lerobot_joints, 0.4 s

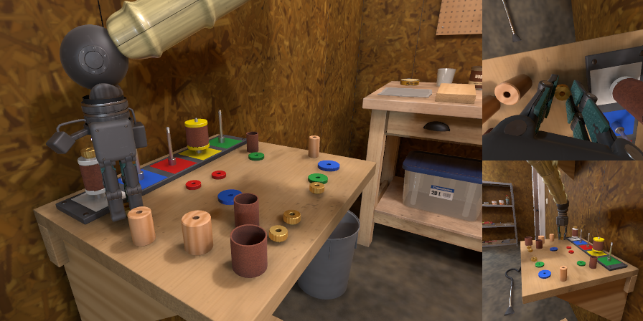R joints 115 24 42 73 -54 -64 -7, 919 -203 914, 1 0 -100, 62 -78 1, 26. Torso joints 602. Base. Camera 631 208 1165, 19 -91 -37, -98 -19 -4
{"j1.pos": 115.0, "j2.pos": 23.6, "j3.pos": 41.8, "j4.pos": 73.2, "j5.pos": -54.3, "j6.pos": -64.5, "j7.pos": -6.8, "grip.pos": 23, "t1.pos": 602.4, "forward.pos": 0.0, "left.pos": 0.0, "turn_left.pos": 0.0}

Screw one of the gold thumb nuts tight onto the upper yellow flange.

{"j1.pos": 117.9, "j2.pos": 30.2, "j3.pos": 44.5, "j4.pos": 74.3, "j5.pos": -57.2, "j6.pos": -69.7, "j7.pos": -25.7, "grip.pos": 15, "t1.pos": 602.1, "forward.pos": -0.1, "left.pos": 0.0, "turn_left.pos": 0.0}
